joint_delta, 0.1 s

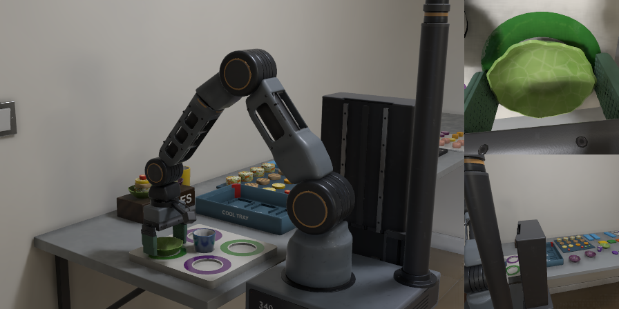R joints 83 28 115 1 37 6, 113 -406 40, 1 0 -100, 100 2 1, 94. Torso joints 511. Base. Camera 1138 629 609, -76 -61 -23, -63 78 1

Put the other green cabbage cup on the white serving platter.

R501480500500519500500 B500500500
